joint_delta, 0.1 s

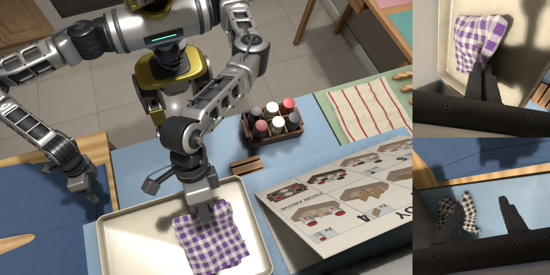R joints 100 79 -109 118 -106 66 -47, 432 -347 1003, 34 0 -94, -94 0 -34, 54. L joints 109 -5 -84 45 74 -83 -41, 634 -27 1245, 57 0 -82, -82 0 -57, 3. Torso joints 485. Base. Camera 713 -22 1849, -38 7 -92, 28 96 -4

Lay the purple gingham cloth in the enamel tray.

L490506505516510483508497
